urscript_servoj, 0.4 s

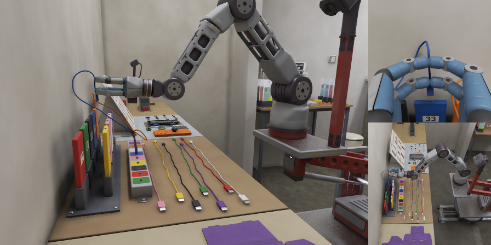R joints -11 39 106 12 -60 82, 1092 102 254, 100 0 8, 0 -100 1, 0, tips 18 -7 132, 18 5 132, -18 7 131, -18 -8 131. Torso joints 336. Base. Camera 1008 977 310, -23 -95 -21, -97 23 0
servoj([-0.1867, 0.6792, 1.8555, 0.2122, -1.0520, 1.4368])
rq_move(255)
set_thumb([0.018, -0.007, 0.132])
set_index([0.018, 0.005, 0.132])
set_middle([-0.018, 0.007, 0.131])
set_ring([-0.018, -0.008, 0.131])
set_torso([0.336])
set_base([0.000, 0.000, 0.0000])

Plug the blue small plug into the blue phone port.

servoj([-0.1818, 0.7596, 1.7780, 0.2133, -1.0757, 1.4436])
set_thumb([0.018, 0.002, 0.126])
set_index([0.018, -0.008, 0.123])
set_middle([-0.018, -0.003, 0.124])
set_ring([-0.018, 0.003, 0.124])
